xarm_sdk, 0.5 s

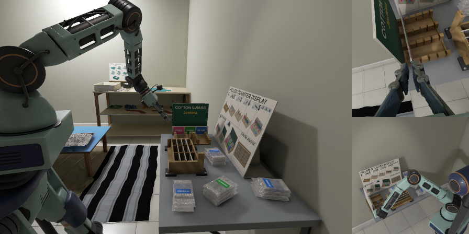R 521 370 107, 60 -15 -79, -24 -97 0, 10. Base. Camera 260 -550 400, 31 91 -28, 95 -31 3
arm.set_servo_cartesian([521.1, 370.2, 106.8, -179.6, -38.2, -14.3])
arm.set_gripper_position(62)
base.move(0.0, 0.0, 0.0)

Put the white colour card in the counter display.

arm.set_servo_cartesian([545.8, 361.9, 77.0, -179.7, -38.2, -13.8])
